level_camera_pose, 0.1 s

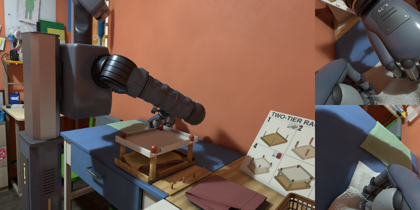R 2 400 1245, 0 100 0, -69 0 72, 0, tips 14 36 125, 21 52 126, 4 51 127, -13 49 123, -27 50 110. L 83 376 1332, 2 100 -2, -69 3 73, 0, tips 15 -34 124, 22 -48 125, 4 -46 125, -13 -47 122, -28 -49 109. Base. Camera 432, 1 18 98, 100 -7 0
R501600561500600500431500572000t500500500i500500500m500500500r500500500l500500500 L521594583502600498431503573000t500500500i500500500m500500500r500500500l500500500 B500500500

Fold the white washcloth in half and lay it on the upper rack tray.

R500594561500600500430500571000t507544475i499478488m501485492r500498499l500499500 L521590583501600499430502571000t505460479i497522488m501510493r500499500
